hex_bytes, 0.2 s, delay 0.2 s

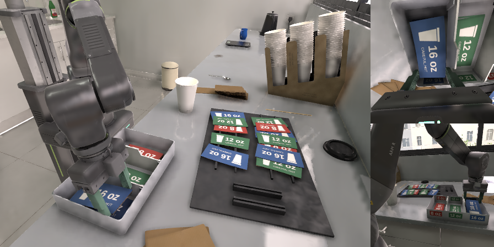R -136 395 299, 20 98 -8, 35 1 94, 69. Base. Camera 448, 2 55 83, 100 -4 0

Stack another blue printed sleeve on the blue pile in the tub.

80780383D800800800663800800800
